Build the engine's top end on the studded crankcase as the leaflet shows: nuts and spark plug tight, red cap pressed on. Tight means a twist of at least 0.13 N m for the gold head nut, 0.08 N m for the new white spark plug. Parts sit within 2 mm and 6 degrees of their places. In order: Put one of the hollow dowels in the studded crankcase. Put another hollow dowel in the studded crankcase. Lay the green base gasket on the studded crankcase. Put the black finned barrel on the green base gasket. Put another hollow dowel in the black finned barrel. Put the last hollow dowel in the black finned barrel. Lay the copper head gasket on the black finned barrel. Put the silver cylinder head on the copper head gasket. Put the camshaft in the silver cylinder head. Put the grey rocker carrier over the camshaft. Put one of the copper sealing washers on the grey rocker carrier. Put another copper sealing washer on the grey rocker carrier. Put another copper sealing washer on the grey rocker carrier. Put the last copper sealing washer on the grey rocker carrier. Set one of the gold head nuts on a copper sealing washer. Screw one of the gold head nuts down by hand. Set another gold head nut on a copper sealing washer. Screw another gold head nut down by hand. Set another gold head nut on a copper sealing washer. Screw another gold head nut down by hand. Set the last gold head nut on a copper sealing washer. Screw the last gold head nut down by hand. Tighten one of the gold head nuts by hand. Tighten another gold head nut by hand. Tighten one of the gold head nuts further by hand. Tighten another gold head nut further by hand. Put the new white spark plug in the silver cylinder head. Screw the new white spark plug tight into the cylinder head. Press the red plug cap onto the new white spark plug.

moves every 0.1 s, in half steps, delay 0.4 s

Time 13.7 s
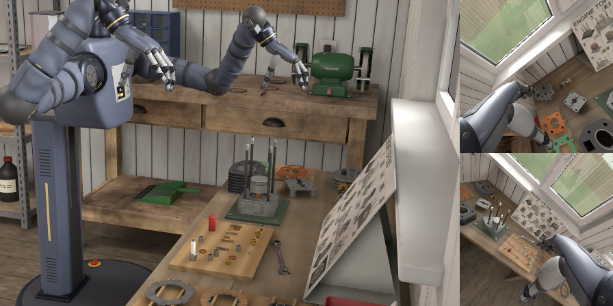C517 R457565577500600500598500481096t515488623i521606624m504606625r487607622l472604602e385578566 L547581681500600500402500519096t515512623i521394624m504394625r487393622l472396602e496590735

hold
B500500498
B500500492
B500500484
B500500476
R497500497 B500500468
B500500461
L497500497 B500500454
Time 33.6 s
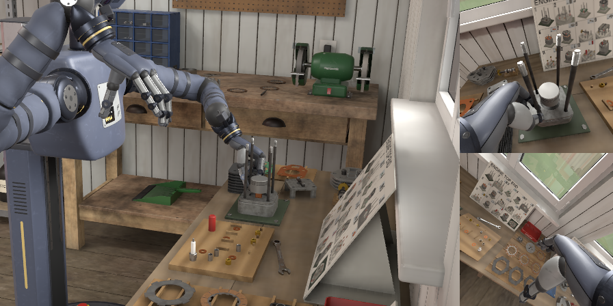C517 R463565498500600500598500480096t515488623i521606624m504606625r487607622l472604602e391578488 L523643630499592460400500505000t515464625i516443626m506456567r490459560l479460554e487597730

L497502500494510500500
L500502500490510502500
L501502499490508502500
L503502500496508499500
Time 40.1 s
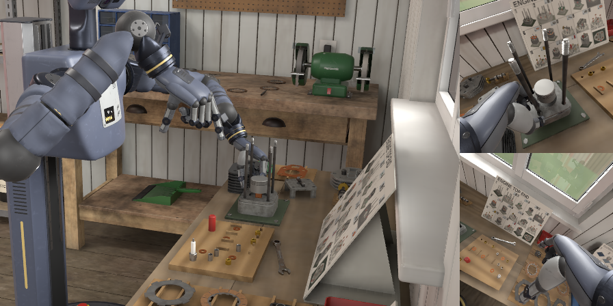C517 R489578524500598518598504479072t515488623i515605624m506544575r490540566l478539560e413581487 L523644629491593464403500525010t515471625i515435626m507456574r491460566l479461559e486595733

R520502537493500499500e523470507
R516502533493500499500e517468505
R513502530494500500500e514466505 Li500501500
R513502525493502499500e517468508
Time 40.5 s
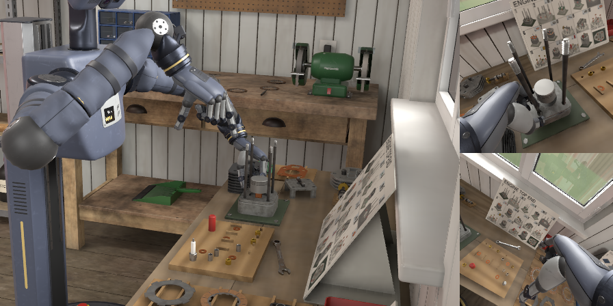C517 R495579534499599515598504480072t515488623i515605624m506544575r490540566l478539560e420575488 L523644629491593464403500525010t515471625i515435626m507456574r491460566l479461559e486595733

R511502521492502500500e512468505
R508502518492502500500e510468507
R506500514493504499500e506470505
R505502510493504499500e502472504 Li500499500
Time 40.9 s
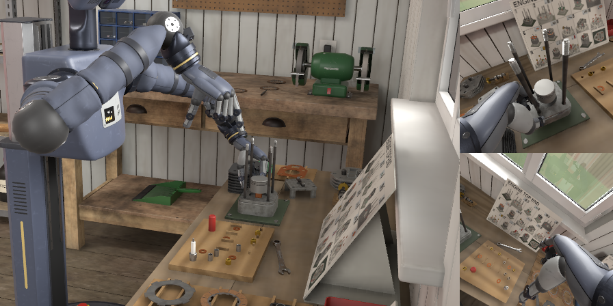C517 R499579540499600509598502479072t515488623i515605624m506544575r490540566l478539560e424568490 L523644630491593464403500525010t515471625i515436626m507456574r491460566l479461559e486595733

R505502507e500480503
R503500506496502499500e502482504
Re502486504 L500500500
R501500501497502500500
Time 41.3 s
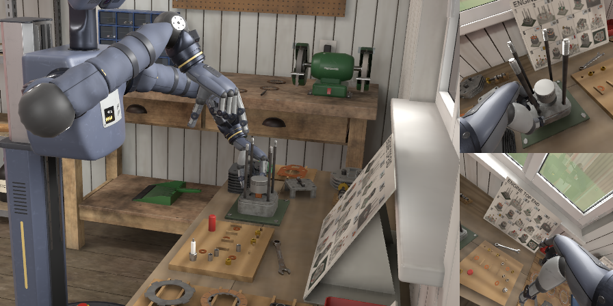C517 R500580543500600503597501476072t515488623i515605624m506544575r490540566l478539560e426561491 L523644630491593464403500525010t515471625i515436626m507456574r491460566l479461559e486595733

hold
hold
hold
hold
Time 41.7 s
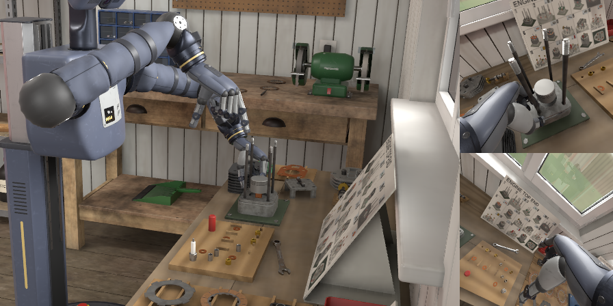C517 R501580544500600500597500475072t515488623i515605624m506544575r490540566l478539560e427558492 L523644630491593464403500525010t515471625i515435626m507456574r491460566l479461559e486595733

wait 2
R500482500t500504501i500491502 L502486504
R500474500t500512502i500483502 L503472511
R499512501t500511501i500484501 L507466531
R499562501t500513500i500489500e487516494 L511468550501502499500
R500590500t500510500i500489500 L513474563503512497500
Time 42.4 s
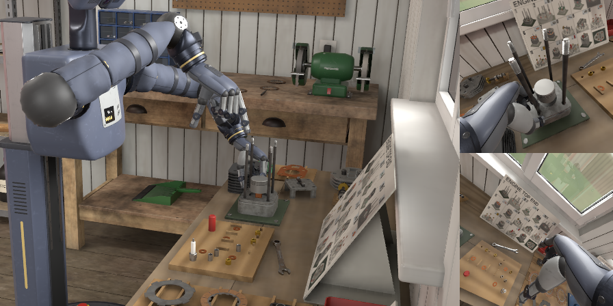C517 R501579544500600500597500475070t515489623i515604624m506544575r490540566l478539560e427558492 L523643630491593464403500525010t515471625i515435626m507456574r491460566l479461559e486594733

R499600499t500511500i500488500 L514480569503524494500
R499604499t500512500i500489500 L512488570503532494500
R499602501t500511500i500488500 L514494569504536493500
R499602501t500510500i500488500 L512496567504536490500
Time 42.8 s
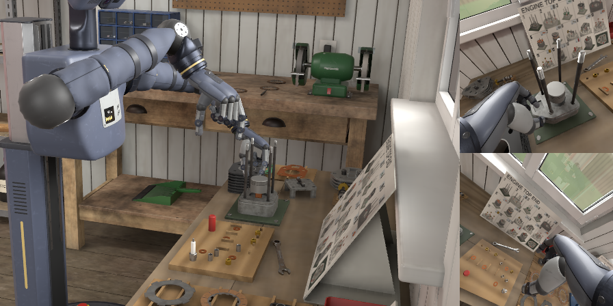C517 R501589544500600500597500475045t515504624i515585626m506544575r490540566l478539560e425561491 L525636640491593465404501529010t515471625i515435626m507456574r491460566l479461559e480589741

R500602500t500509500i500494500 L512496567504536490500
R500602500t500510500i500495500e497526497 L511496566505536491500
R500602500t500502499i500495499 L511496566505536491500
R500596500t501512497i502484496m500500498r500500498l501501498 L511496566505536491500
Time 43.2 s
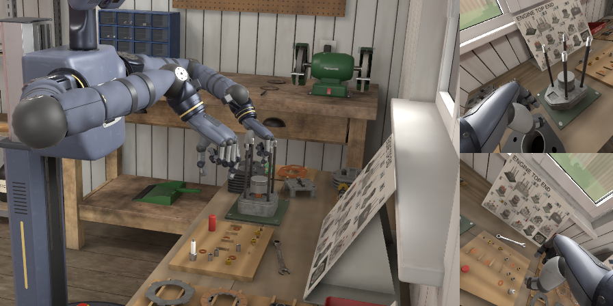C517 R501612544500600500597500475025t515517625i515570626m506544574r490540566l478539560e423570489 L528634655488595470415506552010t515471625i515435626m507456574r491460566l479461559e469583749

R500588500t500502500i500499500m500500499r500500501l501500500 L511496566504538493500
R499566499t500511498i501492498m500500498r500500499l500500499 L511496566502538491500
R499542499t499498501i498508502m500500501r500500501l500500501 L511496566504538490500
R500520500t499499501i499506501 L511496566504536490500e503494500
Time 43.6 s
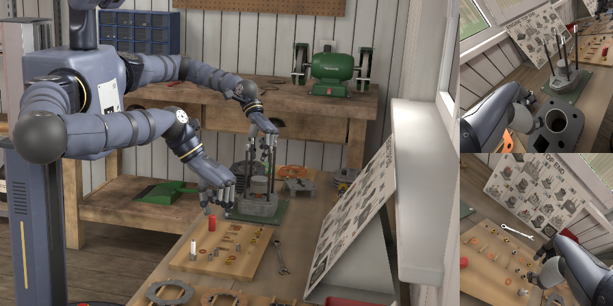C517 R501634544500600500597501475012t515525624i516561625m506544574r490540566l479539559e424576489 L531633671488597477432509573010t515471625i515435626m507456574r491460566l479461559e463581753

L511496566505536491500
L511496566505536491500
L509496565505536491500
L511496566505536491500
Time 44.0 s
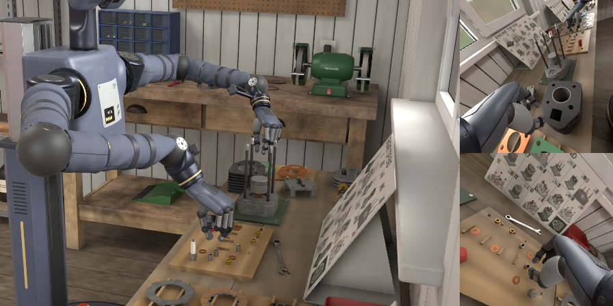C517 R501645544500600500597500475008t515530624i515562625m506544574r490540566l479539560e424580490 L533633686489598483456511589010t515471625i515435626m507456574r491460566l479461559e461581754

L511496566505536491500
L511496566505536491500
L512496565505536491500
L509496562505536491500
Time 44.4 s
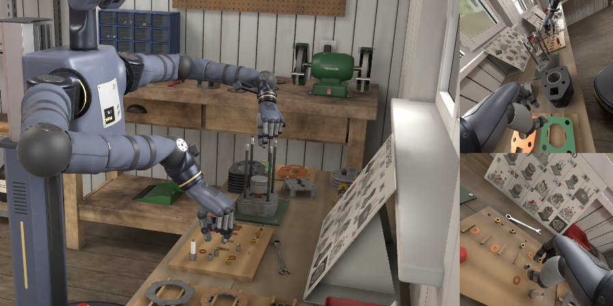C517 R501645544500600500597500475011t515528625i515565625m506544574r490540566l479539560e425580490 L535632701492599489483509598010t515471625i515435626m507456574r491460566l479461559e464581753

L507496558504532493500
L507498544504524496500
L504500528504516496500
L502500515
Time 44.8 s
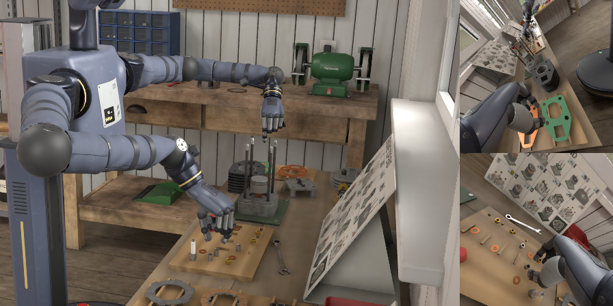C517 R501645544500600500597500475011t515528625i515565625m506544574r490540566l479539560e424580490 L538631715497600494511507599010t515471625i515435626m507456574r491460566l479461559e468582750

hold
L500498500501500501500
hold
hold
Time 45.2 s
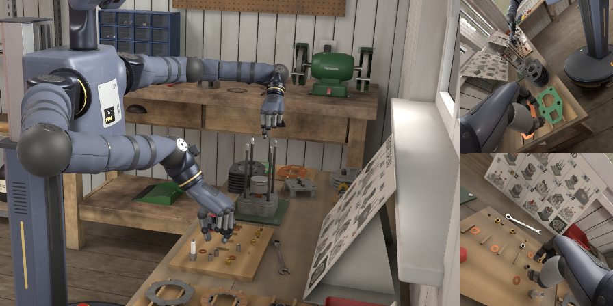C517 R501645544500600500597500475011t515528625i515565625m506544574r490540566l479539560e425580490 L539631723500600495524505597010t515471625i515435626m507456574r491460566l479461559e471582748

R500510500
R501520501
R501524501
R500524500
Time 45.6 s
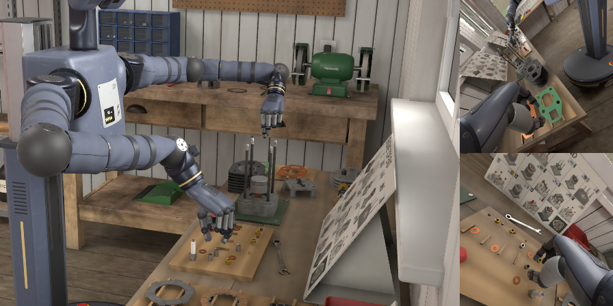C517 R501645544500600500597500475011t515528625i515565625m506544574r490540566l479539560e425580490 L539630723499600496524504597010t515471625i515435626m507456574r491460566l479461559e472582748

R500520500499500499500
R500516500
R500510500
hold
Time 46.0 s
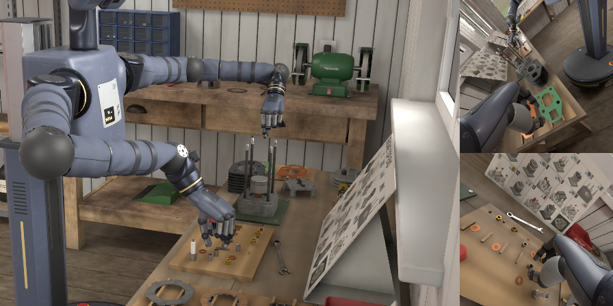C517 R501650544500600500597500475011t515528625i515565625m506544574r490540566l479539560e425582490 L539630723499600496524504597010t515471625i515435626m507456574r491460566l479461559e472582748

hold
hold
Rt500506500i500495500
hold
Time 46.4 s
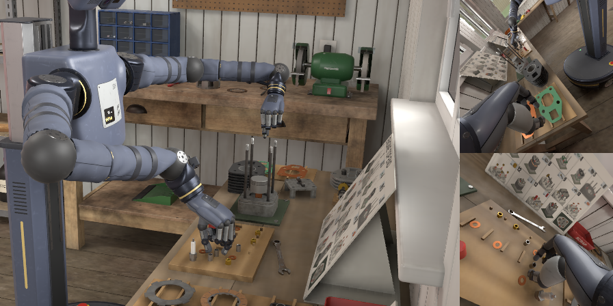C517 R501652544500600499597500475011t515528625i515565625m506544574r490540566l479539560e426583490 L539630723499600496524504597010t515471625i515435626m507456574r491460566l479461559e472582748

Rt500506500i500495500
Rt501505500i501494500
Rt500505500
Rt500505500i501494500
Rt500504498i500496498m500500499l500500499
Rt501505498i501494498m500500497r500500497l500500497
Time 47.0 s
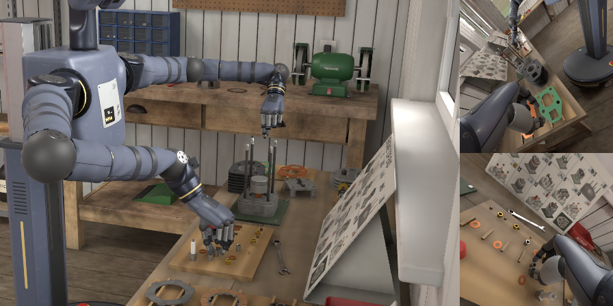C517 R501652544500600500597500475002t515534625i516560626m506544574r490540566l479539560e426583490 L539630723499600496524504597010t515471625i515435626m507456574r491460566l479461559e472582748

hold
Ri501495498m500500497r500500497
Rm500500497r500500497l501501498
hold
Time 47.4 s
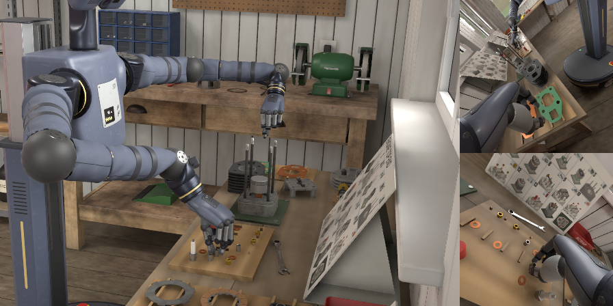C517 R501652544500600499597500475000t515536625i516558626m506544574r490540566l479539559e426583490 L539630723499600496524504597010t515471625i515435626m507456574r491460566l479461559e472582748

Rm500500497r500501498l500501498
R500492500e501488499
R500482500 Le499490501
R506472514500496500500 L500500500
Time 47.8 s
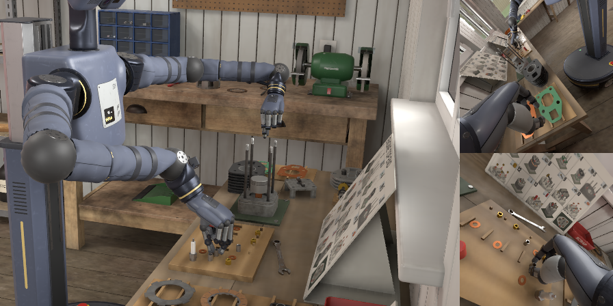C517 R501652544500600499597500475000t515536625i516557625m506544570r490540562l479540556e426583490 L539630723499600496524504597010t515471625i515435626m507456574r491460566l479461559e472582748

R517464534500490500500
R527458554500484500500
R535452566500480500500
R536448573500478500500
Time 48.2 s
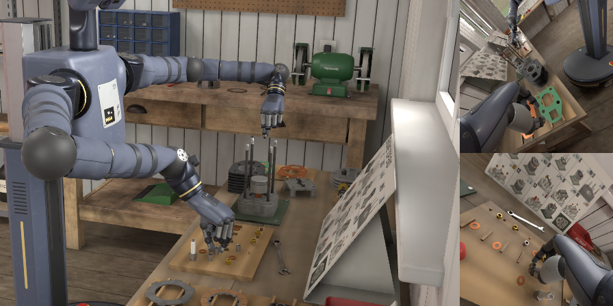C517 R501650544500600500597500475000t515536625i516557625m506544568r490541560l478541555e427581490 L539630723499600496524504597010t515471625i515435626m507456574r491460566l479461559e472581748

R538446574500478500500e567474530
R538446574500478500500e564472533
R538446574500480500500e563472538 Le500496500
R538446574500480500500
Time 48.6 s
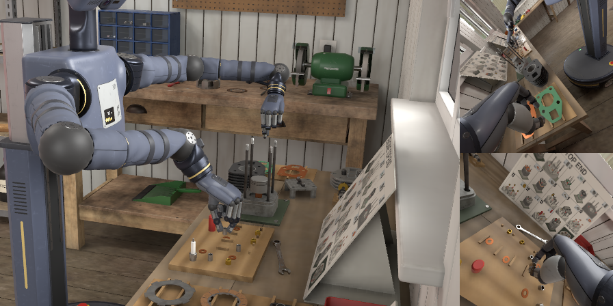C517 R508640557500600500599499488000t515536625i516557625m506544568r490541560l478541555e439579495 L539630723499600496524504597010t515471625i515435626m507456574r491460566l479461559e472581748

R538446574500478500500
R538446574501478499500
R537446576501478499500
R538446574500478500500e548466554
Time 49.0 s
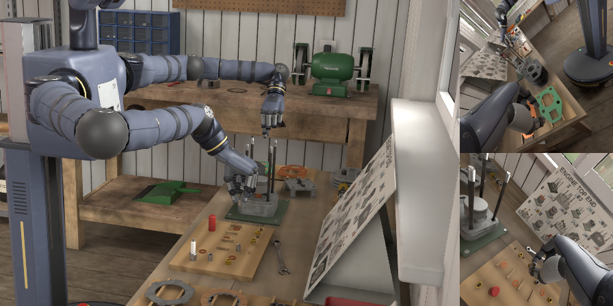C517 R516628573500600499600500504000t515536625i516557625m506544568r490541560l478541555e453572503 L539630723499600496524504597010t515471625i515435626m507456574r491460566l479461559e472580748

R536448573500478500500
R535448572501480499500
R533452568501482499500
R527464554500484500500
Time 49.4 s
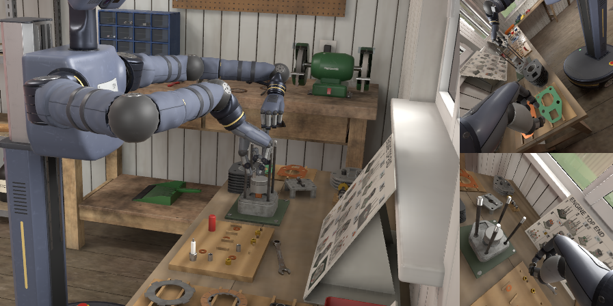C517 R525616590500600499598500521000t515536625i516557625m506544568r490541560l478541555e465566515 L539630723499600496524504597010t515471625i515435626m507456574r491460566l479461559e472581748

R519478536500488500500
R511490518501494499500
R503498506
hold
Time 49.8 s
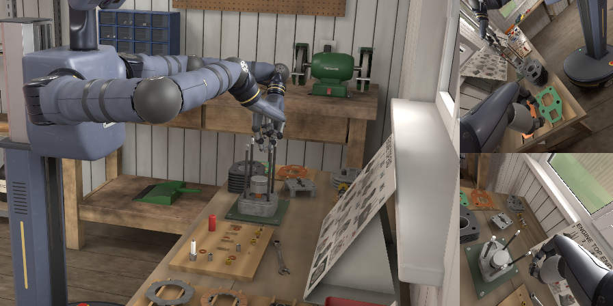C517 R532605606500600499593500536000t515536625i516557625m506544568r490541560l478541555e473562527 L539630723499600496524504597010t515471625i515435626m507456574r491460566l479461559e472581748

hold
hold
R500502497503500494500
R498504496505500491500
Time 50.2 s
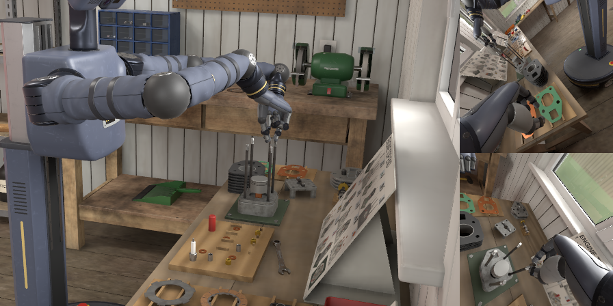C517 R534603610500600500592500540000t515536625i516557625m506544568r490541560l478541555e474562529 L539630723499600496524504597010t515471625i515435626m507456574r491460566l479461559e472581748

R496508496505500491500
R497512497503500494500
R499516499
R500518500501500499500
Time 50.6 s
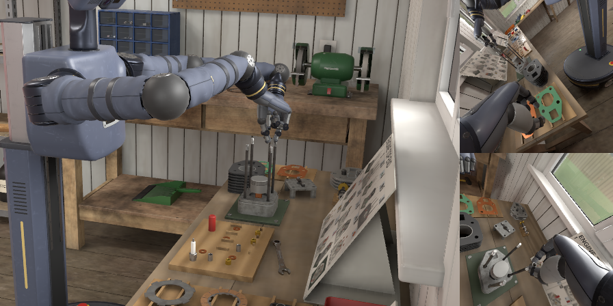C517 R535604609504600502592496540000t515536625i516557625m506544568r490541560l478541555e473563527 L539630723499600496524504597010t515471625i515435626m507456574r491460566l479461559e472581748

R501522499504500501500t501506498i500496499r500501499e498506496
R501524496509500505500e497514492
R501522496516500509500e495528488
R503524494523498513500e489534479
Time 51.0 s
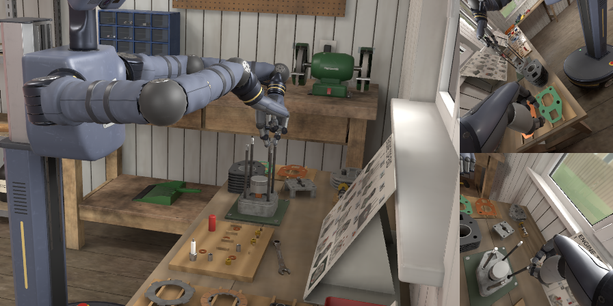C517 R534607609507600503591492540000t515536625i516557625m506544568r490541560l478541555e472565525 L539630723499600496524504597010t515471625i515435626m507456574r491460566l479461559e472581748

R504526493528498517500
R503528494529500518500
R504530496529498518500
R504530496529498518500
